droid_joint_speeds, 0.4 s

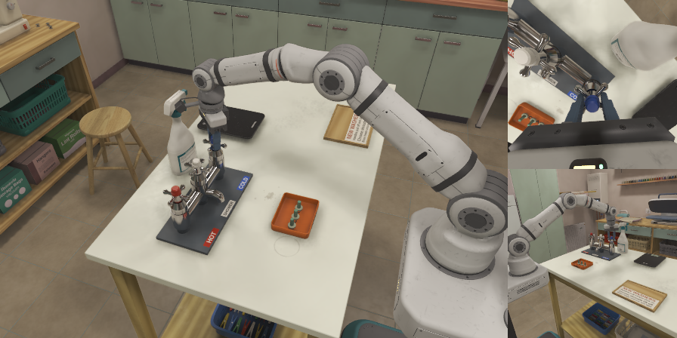R joints 11 53 59 0 67 124, 749 -131 153, 1 0 -100, 70 -71 1, 31. Torso joints 580. Base. Camera 279 728 900, 28 -70 -66, -93 -36 -1

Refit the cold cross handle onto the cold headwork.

[0.00, -0.03, 0.01, 0.00, 0.02, 0.00, 0.85, -0.001, 0.000, 0.000, 0.000]
